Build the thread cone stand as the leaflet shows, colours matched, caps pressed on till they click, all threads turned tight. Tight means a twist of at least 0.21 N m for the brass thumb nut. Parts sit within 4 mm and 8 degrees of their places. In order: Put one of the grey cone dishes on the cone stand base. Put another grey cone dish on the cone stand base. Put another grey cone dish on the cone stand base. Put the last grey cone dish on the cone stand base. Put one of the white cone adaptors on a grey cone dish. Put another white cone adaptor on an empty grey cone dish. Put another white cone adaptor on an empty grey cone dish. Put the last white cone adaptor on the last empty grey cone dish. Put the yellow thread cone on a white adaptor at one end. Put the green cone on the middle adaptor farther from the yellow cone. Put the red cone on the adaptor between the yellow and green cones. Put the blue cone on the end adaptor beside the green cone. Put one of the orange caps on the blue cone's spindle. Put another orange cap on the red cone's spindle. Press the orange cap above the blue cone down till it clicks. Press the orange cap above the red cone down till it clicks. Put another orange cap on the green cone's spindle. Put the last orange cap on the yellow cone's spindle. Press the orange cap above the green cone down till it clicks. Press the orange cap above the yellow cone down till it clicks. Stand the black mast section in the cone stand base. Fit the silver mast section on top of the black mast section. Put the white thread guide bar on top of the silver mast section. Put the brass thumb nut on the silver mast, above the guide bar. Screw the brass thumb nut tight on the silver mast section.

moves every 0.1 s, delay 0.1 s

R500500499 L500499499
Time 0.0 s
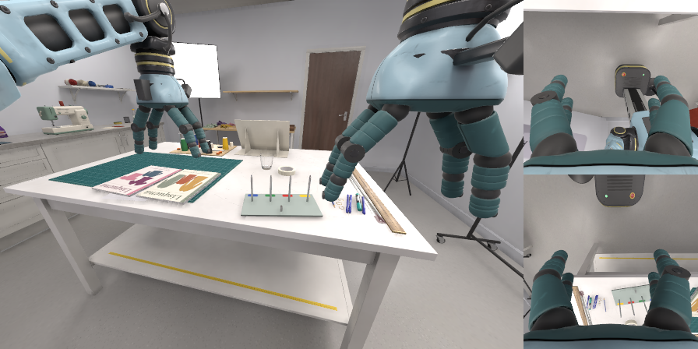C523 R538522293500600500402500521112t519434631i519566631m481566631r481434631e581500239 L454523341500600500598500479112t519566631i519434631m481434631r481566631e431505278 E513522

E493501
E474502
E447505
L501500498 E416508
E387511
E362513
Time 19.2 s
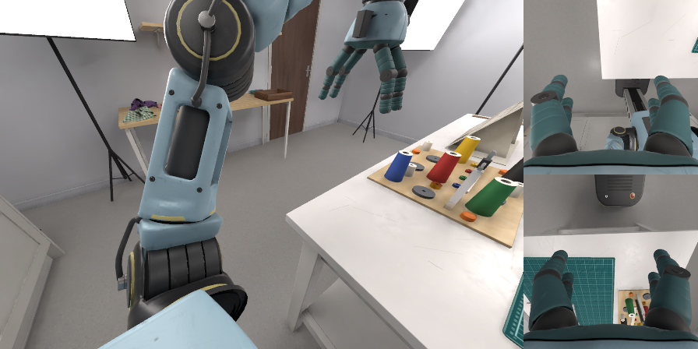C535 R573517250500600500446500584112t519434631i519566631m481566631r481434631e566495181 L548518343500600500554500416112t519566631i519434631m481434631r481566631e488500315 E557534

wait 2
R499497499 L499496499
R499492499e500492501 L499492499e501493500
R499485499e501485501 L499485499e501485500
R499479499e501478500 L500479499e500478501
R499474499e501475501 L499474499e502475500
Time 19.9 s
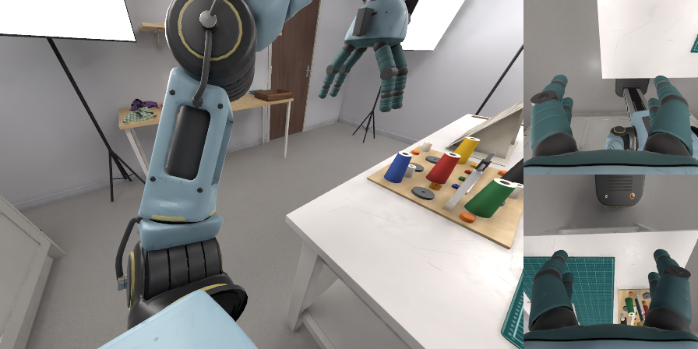C535 R573517250500600500446500584112t519434631i519566631m481566631r481434631e566495181 L548518343500600500554500416112t519566631i519434631m481434631r481566631e488500314 E557534

R500469499e500474503 L499469499e505474498
R500468499e500474503 L499468498e506473496
R500471499e500474502 L500470498e504473498
R499471498e500473501 L500471498e503473498
R499472498e500473501 L499472499e502473499
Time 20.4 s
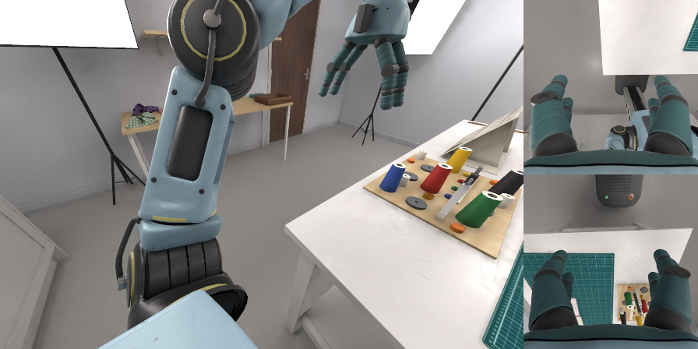C535 R573516250500600500446500584112t519434631i519566631m481566631r481434631e566495182 L548517343500600500554500416112t519566631i519434631m481434631r481566631e489500314 E557534

R499473499e500473500 L499473499e501474500
R499473499e501474501 L499473499e501474500
R499474499e501474500 L499474499e501474501
R499473499e501474501 L499473499e502474500
R500473498e500474501 L499473499e501474500
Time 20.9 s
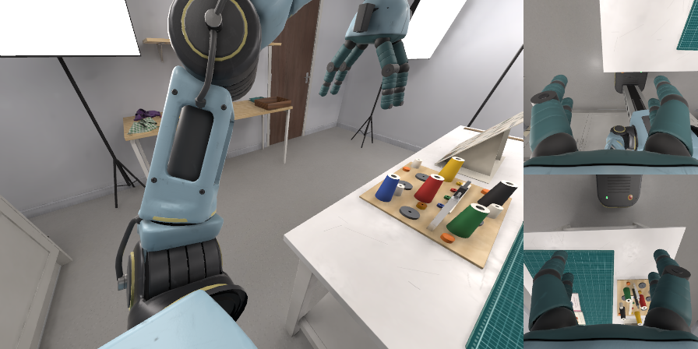C535 R573516250500600500446500584112t519434631i519566631m481566631r481434631e566495182 L548516343500600500554500416112t519566631i519434631m481434631r481566631e489500313 E557534

R499474498e500474500 L499473498e501474500
R499474498e500474501 L499473498e502474500
R499474499e501474501 L500473498e502474500
R500473499e501474501 L500474499e501474501
R500473499e501473501 L499473499e502474500
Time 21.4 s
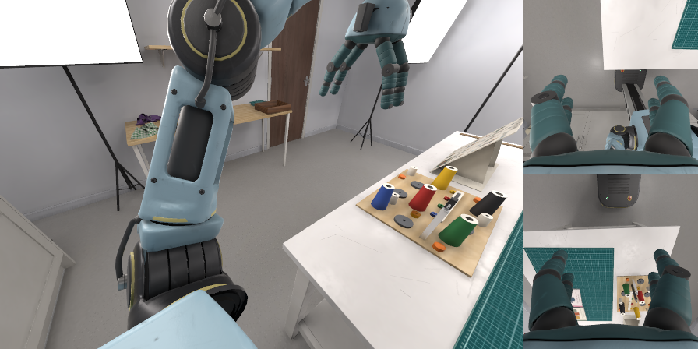C535 R573516250500600500446500584112t519434631i519566631m481566631r481434631e566495182 L548516343500600500554500416112t519566631i519434631m481434631r481566631e489500313 E557534

R499473499e500473501 L499473499e501474501
R499473499e500473501 L499472499e502474500
R499473499e501473501 L499473499e502474500
R499474498e501474500 L499474498e501474501
R499477498e501474499 L499477498e498476504
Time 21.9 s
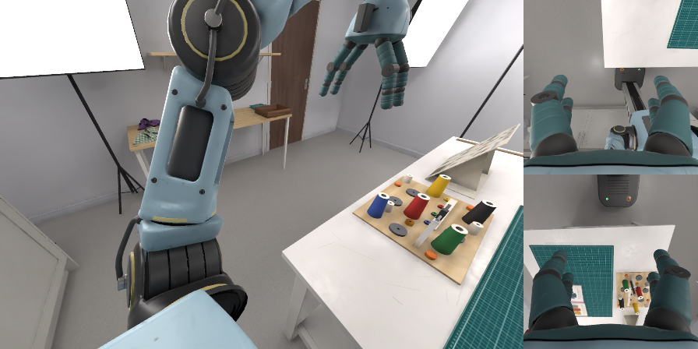C535 R573516250500600500446500584112t519434631i519566631m481566631r481434631e566494182 L548516343500600500554500416112t519566631i519434631m481434631r481566631e489499313 E557534

R499482499e502476498 L499481498e496477505
R499488499e501483499 L499487499e497484504
hold
hold
hold
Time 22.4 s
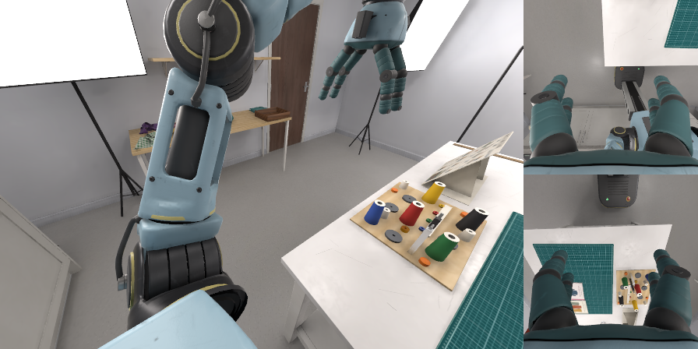C535 R573518250500600500446500584112t519434631i519566631m481566631r481434631e566495181 L548518343500600500554500416112t519566631i519434631m481434631r481566631e488500315 E557534

hold
B500502498
B499507494
B499513489
B499519485
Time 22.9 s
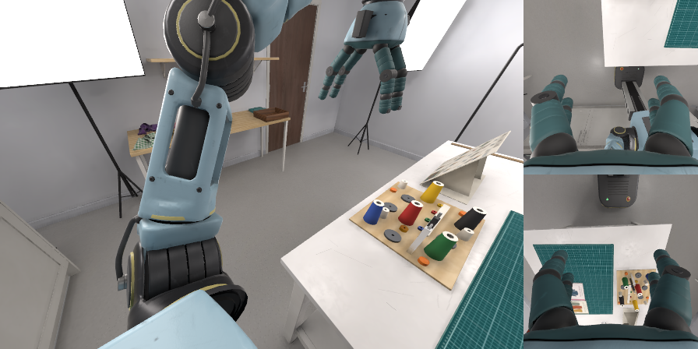C535 R573518250500600500446500584112t519434631i519566631m481566631r481434631e566495181 L548518343499600500554500416112t519566631i519434631m481434631r481566631e487501315 E557534

B498524480
R498499502 B498530475
B498535470
B498540466
B497545463
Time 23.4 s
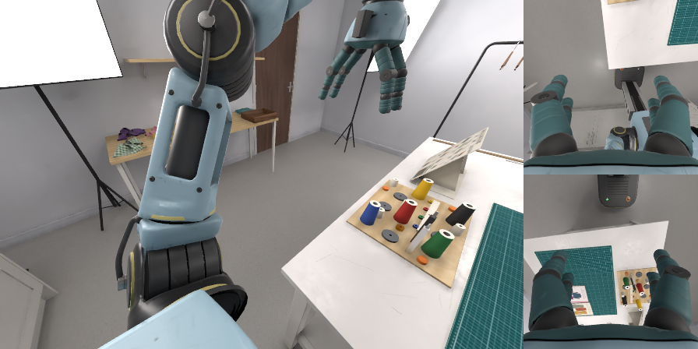C535 R573517250500600500446500584112t519434631i519566631m481566631r481434631e566495181 L548518343499600500554500416112t519566631i519434631m481434631r481566631e487501315 E557534

B497549459
B498553456
B498557453
B498560450
B497562448
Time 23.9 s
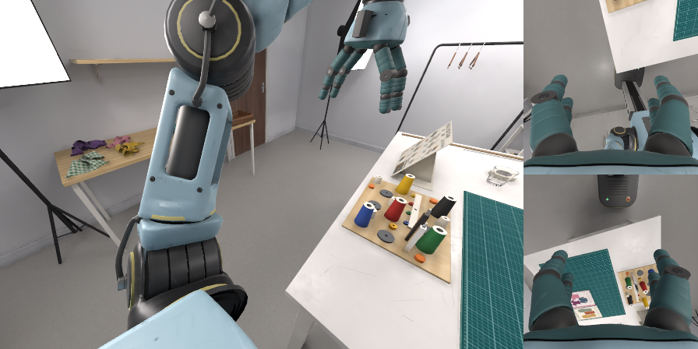C535 R573517250500600500446500584112t519434631i519566631m481566631r481434631e569495180 L548518343500600500554500416112t519566631i519434631m481434631r481566631e488501313 E557534

B498564446
B498566445
B498567444
B497567443
B497567443
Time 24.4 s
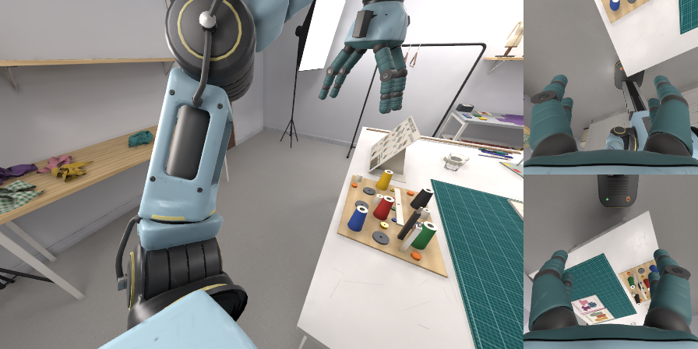C535 R574517250500600500446500584112t519434631i519566631m481566631r481434631e566495181 L548518343500600500554500416112t519566631i519434631m481434631r481566631e488501315 E557534

B498567444
B498567445
B498565445
B497563447
B497560450
